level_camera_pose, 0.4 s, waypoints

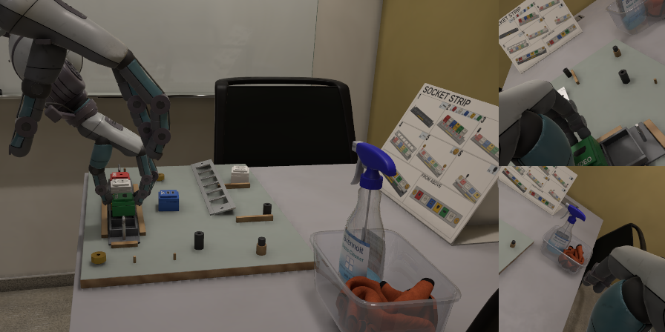R -173 173 599, 0 100 0, 97 0 24, 119, tips 21 -14 152, 30 130 154, 6 130 155. L -233 408 1035, 2 100 -1, -97 1 -23, 39, tips 21 -27 153, 33 -86 155, 9 -86 154. Base. Camera 487, 1 31 95, 100 -5 0
R457543400500600500597500524119t500500500i500500500m500500500 L442602509502600499403501477039t500500500i500500500m500500500 B500500500

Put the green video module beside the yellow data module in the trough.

L442605509502600499403501477024t501484496i499510498m500509497
